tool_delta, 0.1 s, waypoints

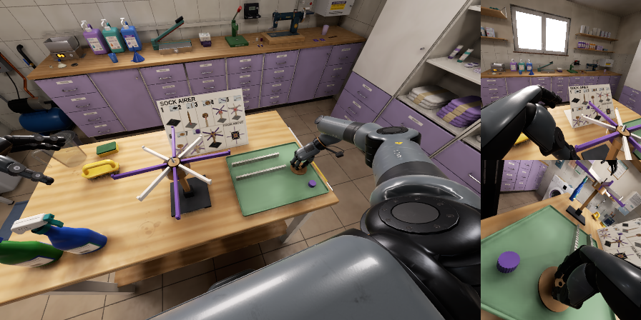R 303 691 507, 0 100 0, -98 0 -19, 16, tips 17 31 123, 25 63 124, 6 65 124, -13 40 59. L -480 338 269, 63 72 30, 27 16 -95, 96, tips 17 13 122, 29 -106 123, 6 -107 125, -18 -107 121. Base. Head -20 52. Camera 716, 0 78 62, 100 0 0

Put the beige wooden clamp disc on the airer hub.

R498510450501501501485t502516495i499492497m500492497r500501498 L499500500500500499500 B500500500 E502498
